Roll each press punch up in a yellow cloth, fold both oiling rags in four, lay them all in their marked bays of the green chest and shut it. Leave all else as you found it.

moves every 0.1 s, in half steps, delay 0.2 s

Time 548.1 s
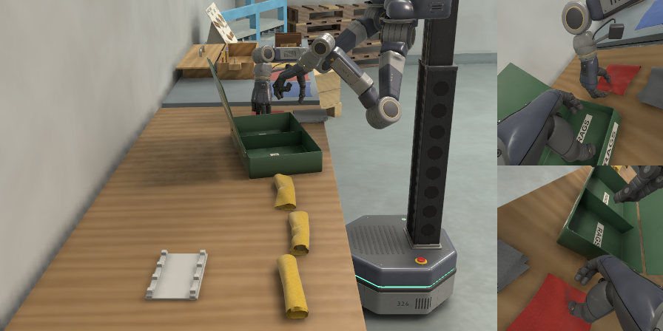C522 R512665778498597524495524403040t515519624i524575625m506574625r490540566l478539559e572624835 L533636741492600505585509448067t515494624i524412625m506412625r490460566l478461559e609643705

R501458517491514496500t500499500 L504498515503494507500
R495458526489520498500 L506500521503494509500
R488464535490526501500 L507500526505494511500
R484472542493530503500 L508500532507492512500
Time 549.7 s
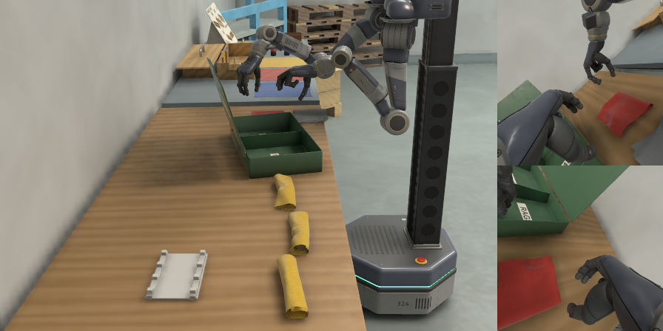C522 R497646809500600500425500434045t515517624i524576625m506577625r490540566l478539559e576634853 L535640770458590513586544473070t515495624i524411625m506411625r490460566l478461559e631662746

R462490532498532506500 L504510537501494506500e544490578
R463492530498530506500 L502510533503494507500e539488567
R462494528498530506500 L502508530503494507500e535488552
R464494524499526504500 L502508526501496506500e528488538
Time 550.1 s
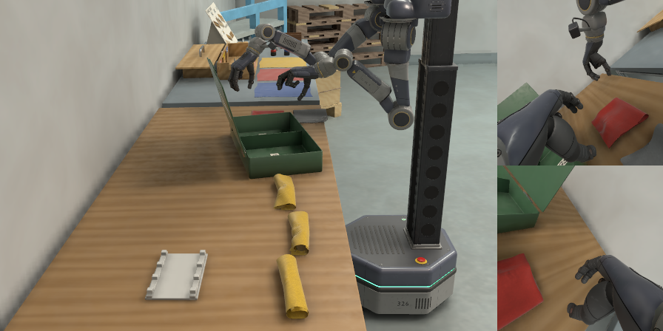C522 R488644817496600498411496454045t515517624i524576625m506577625r490540566l478539559e575633853 L536642779453588512585548478070t515495624i524411625m506411625r490460566l478461559e640661763

R471494519498522503500 L503506521499496504500
R477496516498520503500 L502506518501496503500
R481496514499516504500 L503504517502498504500
R486496510501512503500 L504502512501498503500
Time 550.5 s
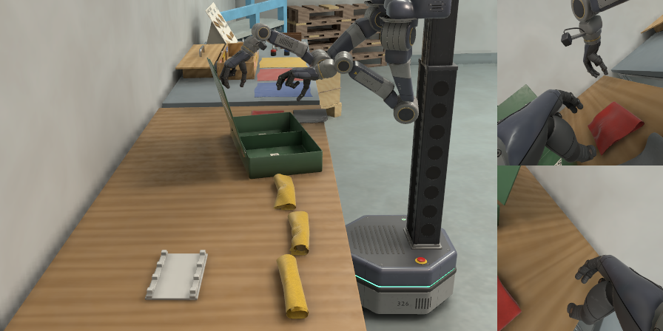C522 R480643822494600498404493472045t515517624i524576625m506577625r490540566l478539559e573630853 L535643784450586510584551482070t515495624i524411625m506411625r490460566l478461559e646658770

R493498507501508503500 L503502507
R498498503 L502500504
L502500501502500501500
R502498501500500500500
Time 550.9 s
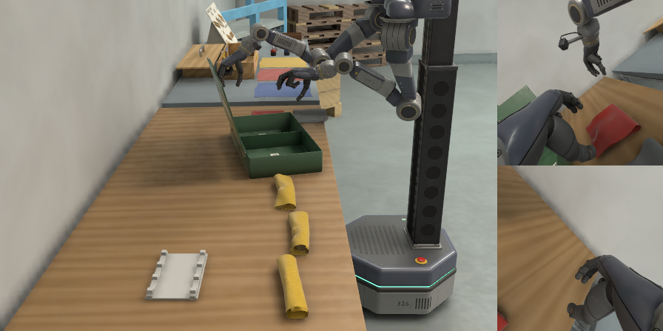C522 R477643824491600498402491480045t515517624i524576625m506577625r490540566l478539559e572630853 L535644786448585510583553483070t515495624i524411625m506411625r490460566l478461559e648657771

hold
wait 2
R501498498
R502498497 L503500499
hold
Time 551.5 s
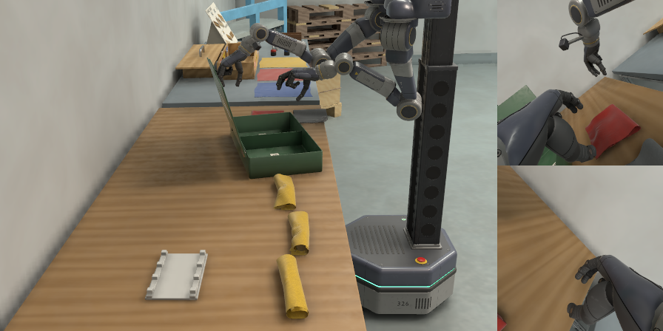C522 R477643824491600498402491480045t515517624i524576625m506577625r490540566l478539559e572629853 L535644786448585511583553483070t515495624i524411625m506411625r490460566l478461559e648657772

hold
hold
B496500500
B485500500
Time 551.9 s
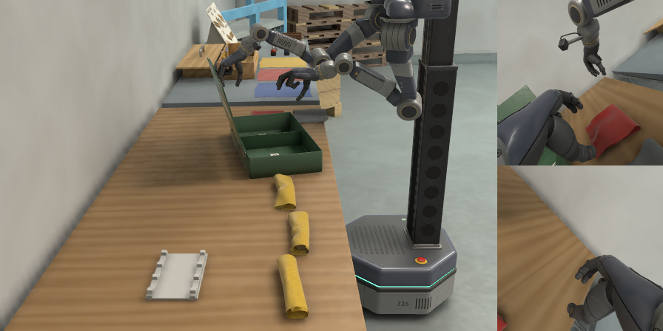C522 R477643823491600498402491480045t515517624i524576625m506577625r490540566l478539559e572629853 L535644786448585511583553483070t515495624i524411625m506411625r490460566l478461559e648657772

L506498499 B469500500
B456500500
B448499500
R507496500 B445499500
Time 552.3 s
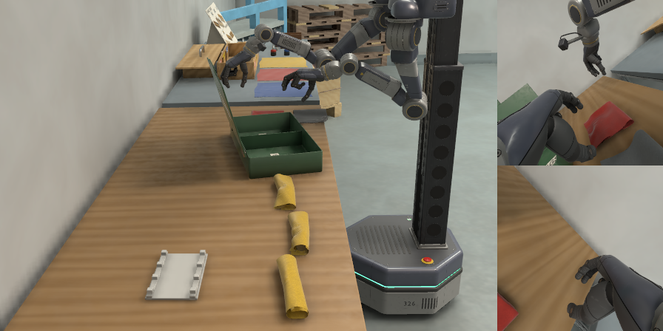C522 R488643823492600498402492480045t515517624i524576625m506577625r490540566l478539559e584630852 L547645786448585511583553483070t515495624i524411625m506411625r490460566l478461559e661657771

B449499500
B458500500
B472500500
B488500500
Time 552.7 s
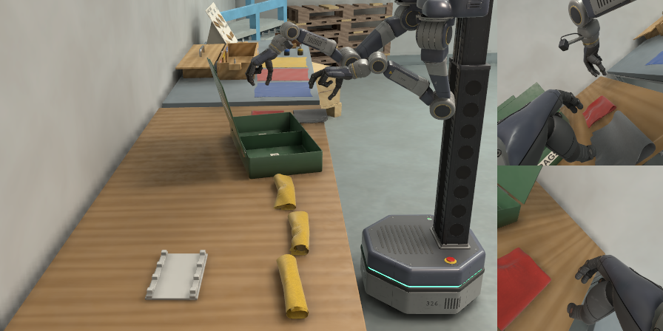C522 R512642822491600498402491480045t515517624i524576625m506577625r490540566l478539559e606629851 L570644785448584510583553483070t515495624i524411625m506411625r490460566l478461559e682657770

hold
hold
hold
hold
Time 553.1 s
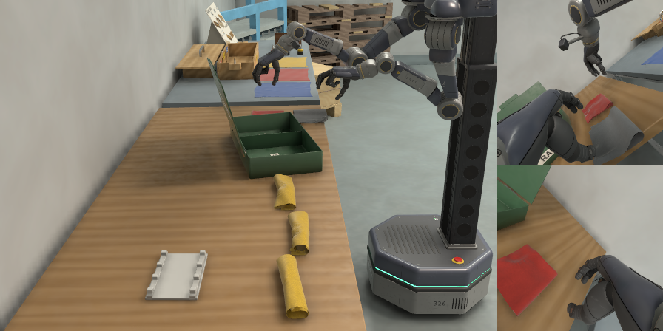C522 R513643822492600498402491480045t515517624i524576625m506577625r490540566l478539559e609629851 L572645785448585510583553483070t515495624i524411625m506411625r490460566l478461559e685657770

hold
hold
hold
hold
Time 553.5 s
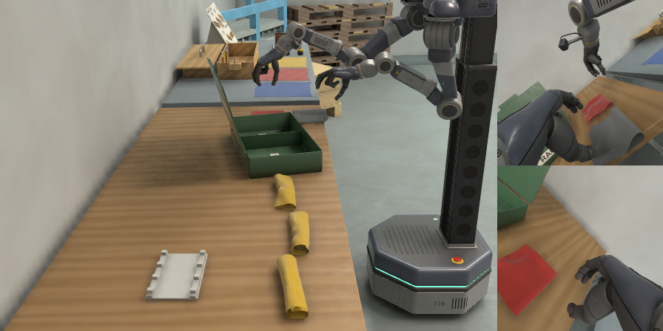C522 R514643822491600498402491480045t515517624i524576625m506577625r490540566l478539559e609630851 L573644785448585511583553483070t515495624i524411625m506411625r490460566l478461559e685657770

hold
hold
Le492508476
Le486516452
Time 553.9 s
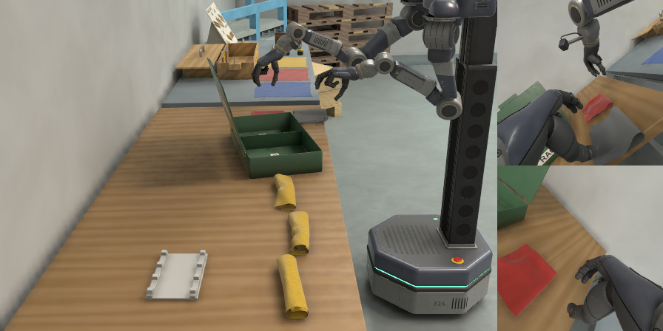C522 R514643822491600498402491480045t515517624i524576625m506577625r490540566l478539559e609630851 L572644785448585511583553483070t515495624i524411625m506411625r490460566l478461559e685657770

Le481516446
Le482512452
L503500499e485508458
Le486506464
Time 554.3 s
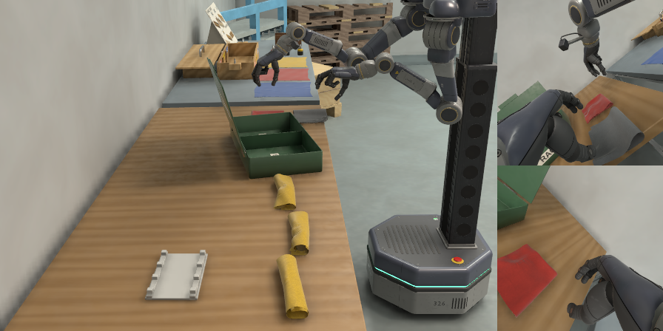C522 R514643822491600498402491480045t515517624i524576625m506577625r490540566l478539559e609630851 L572644785448585511583553483070t515495624i524411625m506411625r490460566l478461559e682660760

Le485506468
hold
Le487504479
hold
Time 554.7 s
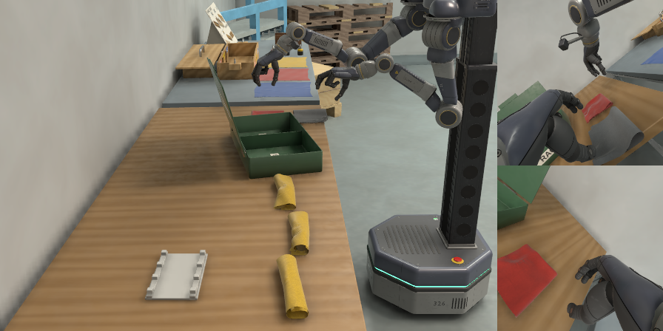C522 R514643822491600498402491480045t515517624i524576625m506577625r490540566l478539559e609630851 L572644785448585511583553483070t515495624i524411625m506411625r490460566l478461559e680661754

Le489502481
hold
Le491502484
hold
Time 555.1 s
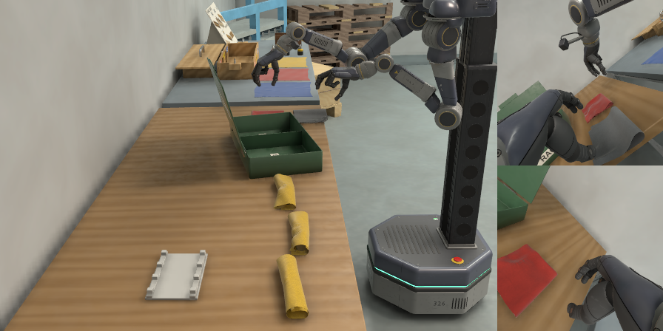C522 R514643822491600498402491480045t515517624i524576625m506577625r490540566l478539559e609630851 L572644785448585511583553483070t515495624i524411625m506411625r490460566l478461559e679661750

Le492500487
L503504499499498502500
L506510506499498504500
L507520507501496506500
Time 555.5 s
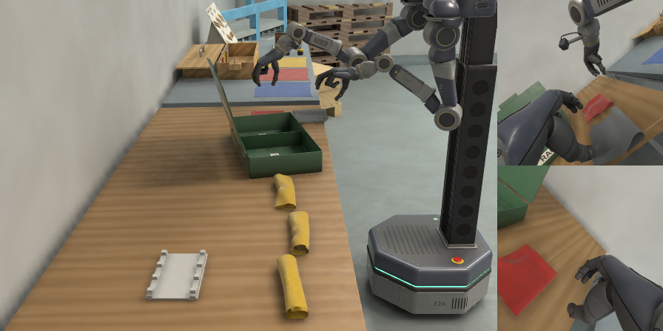C522 R514643822491600498402491480045t515517624i524576625m506577625r490540566l478539559e609629851 L572645785447584510583554483070t515495624i524411625m506411625r490460566l478461559e679661748

L509526511502494508500
L510534514503492514500e546488490
L511540517502492516500
L509544516502492516500
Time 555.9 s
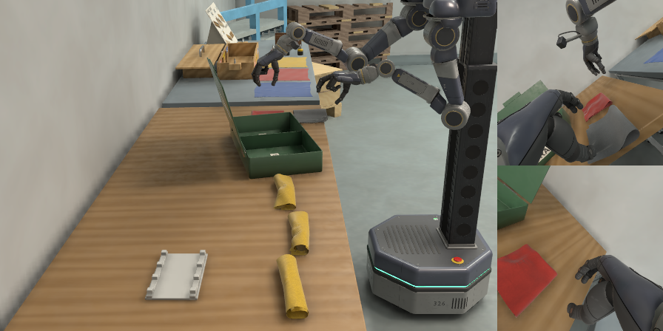C522 R514643822491600498402491480045t515517624i524576625m506577625r490540566l478539559e609630851 L573650787441581509580559488070t515495624i524411625m506411625r490460566l478461559e687659746

L507548512503492514500
L502550508502494511500
L497550505502494508500
L493548503500494507500
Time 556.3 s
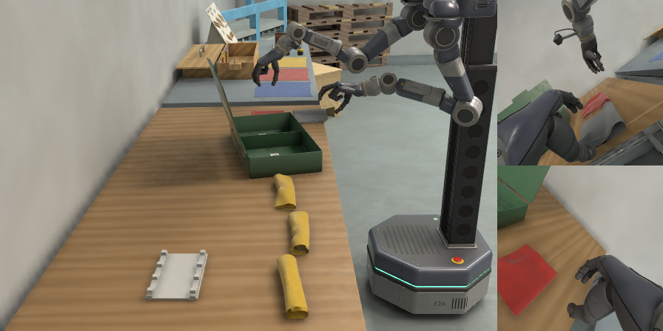C522 R514643822491600498402491480045t515517624i524576625m506577625r490540566l478539559e609630851 L574661789433574506574567493070t515495624i524411625m506411625r490460566l478461559e696656748

L494544501501496506500
L496538499501498506500
L497532501499498504500
L498526499
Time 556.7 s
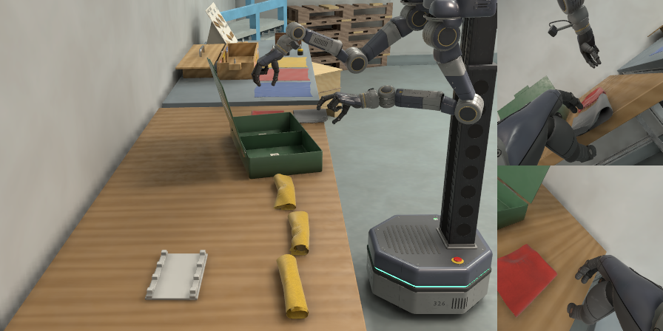C522 R514643822491600498402491480045t515517624i524576625m506577625r490540566l478539559e609630851 L572670790430571505571570495070t515495624i524411625m506411625r490460566l478461559e697656750

L500522500
L502512501
L503502499
hold
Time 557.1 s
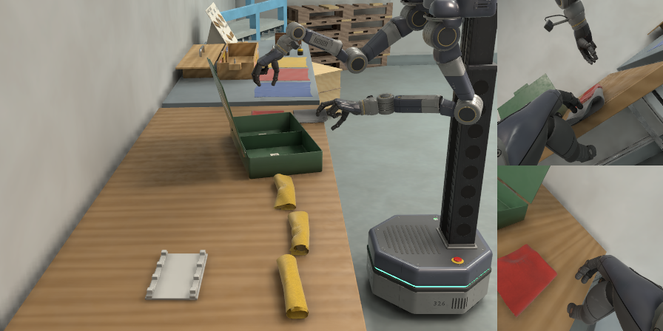C522 R514643822491600498402491480045t515517624i524576625m506577625r490540566l478539559e609630851 L572675790429571504570571496070t515495624i524411625m506411625r490460566l478461559e696656749

hold
L502506501
L500510500
L501512498
L506510499
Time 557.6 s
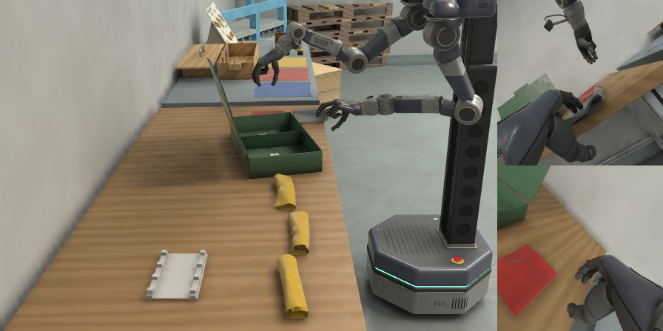C522 R514643822491600498402491480045t515517624i524576625m506577625r490540566l478539559e609630851 L572676790429571504571571496070t515495624i524411625m506411625r490460566l478461559e696656749

L510506499
L513504499
L514502500m500502501
L514500500i500503501
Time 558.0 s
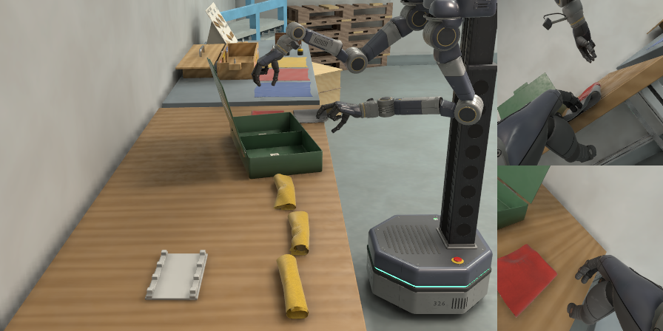C522 R514643822491600498402491480045t515517624i524576625m506577625r490540566l478539559e609630851 L573678789429570504570571496072t515495624i524409625m506409625r490460566l478461559e697656748

L510496499
L506490499m500503500
L503488499i500503500
L502490501i500501500
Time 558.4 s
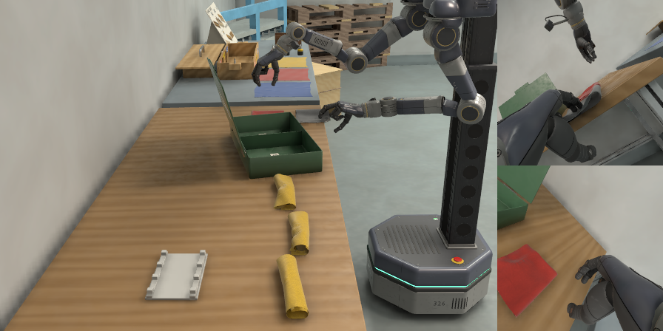C522 R514643822491600498402491480045t515517624i524576625m506577625r490540566l478539559e609630851 L575677789429571504570571496071t515496624i524410626m506410626r490460566l478461559e699655748

L502490501i500499500m500499500
L503492499
L503494499
hold
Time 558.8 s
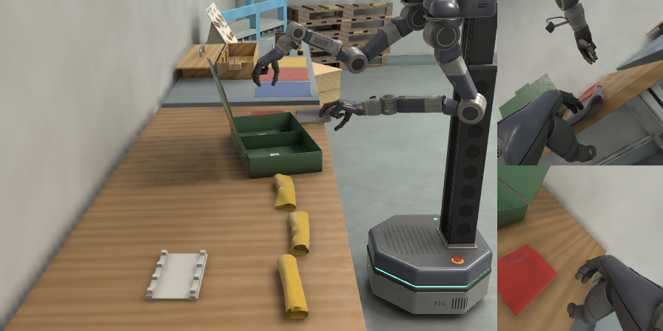C522 R514643822491600498402491480045t515517624i524576625m506577625r490540566l478539559e609630851 L575675789429571504570571496069t515496624i524411626m506411626r490460566l478461559e699655749

hold
hold
L498498499
L496498499
L492498502
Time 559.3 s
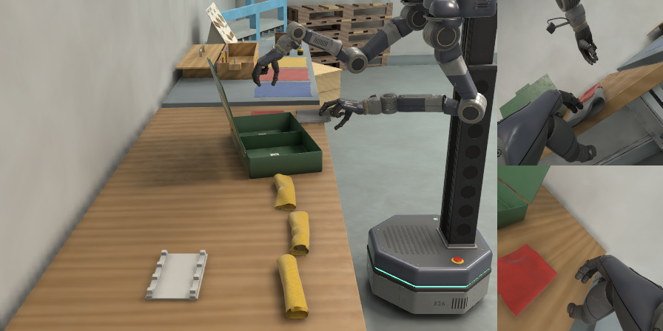C522 R514643822491600498402491480045t515517624i524576625m506577625r490540566l478539559e609630851 L575674789429571504571571496070t515496624i524411626m506411626r490460566l478461559e699655749

L487498501
L484498502
L483498501
L481498499
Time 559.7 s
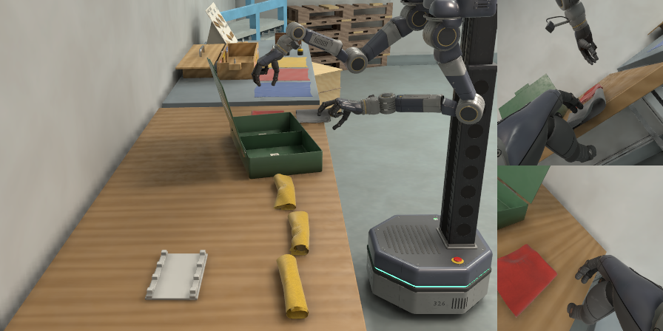C522 R514643822491600498402491480045t515517624i524576625m506577625r490540566l478539559e609630851 L572674789429571504571571496070t515496624i524411626m506411626r490460566l478461559e696656750

L480498501
L482498502
L483496501
L486490500
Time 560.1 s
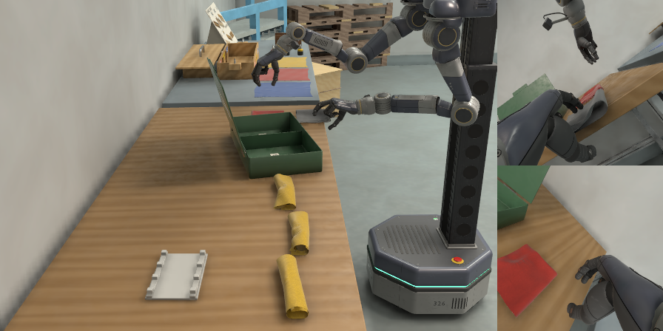C522 R514643822491600498402491480045t515517624i524576625m506577625r490540566l478539559e609630851 L567674790429571504571571496070t515496624i524411626m506411626r490460566l478461559e692658750

L492486502
L497480501
L500478500
L501478498
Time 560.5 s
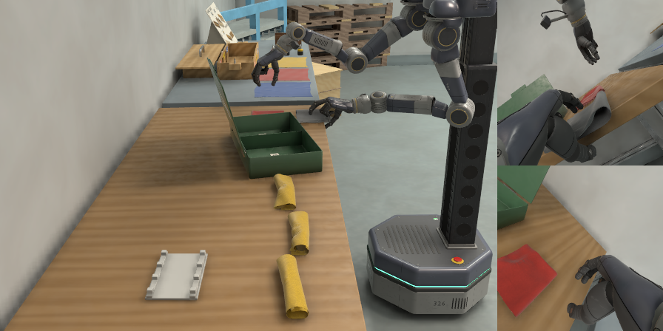C522 R514643822491600498402491480045t515517624i524576625m506577625r490540566l478539559e609630851 L565672790429571504571571496070t515496624i524411626m506411626r490460566l478461559e689659750

L503478499
L503480499
L502484501
L502486501
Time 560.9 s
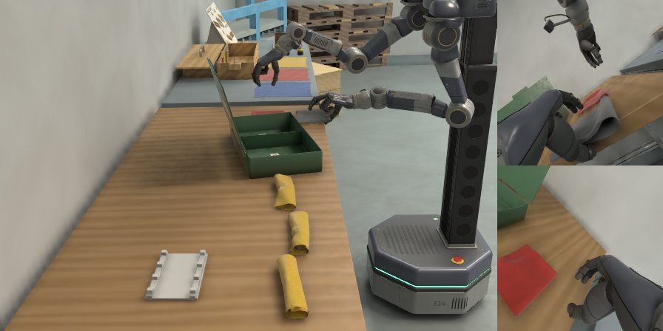C522 R514643822491600498402491480045t515517624i524576625m506577625r490540566l478539559e609630851 L565667790429571504571571496070t515496624i524411626m506411626r490460566l478461559e688659750

L503488499
L503492499
L503494499
hold
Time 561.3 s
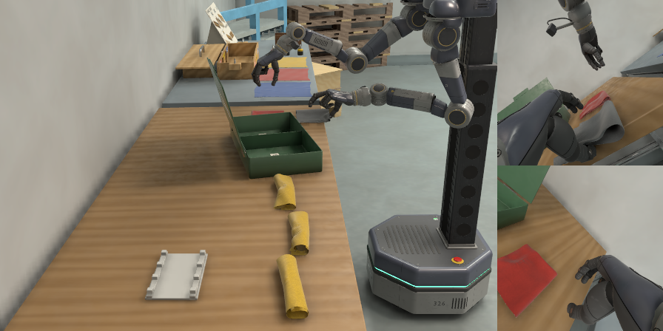C522 R514643822491600498402491480045t515517624i524576625m506577625r490540566l478539559e609630851 L565665790429571504570571496070t515496624i524411626m506411626r490460566l478461559e688659749

hold
hold
L504502501t500497500i500501500m500503500
L510504499t500495500i500502500m500505500
L514506500t500495500e514494507
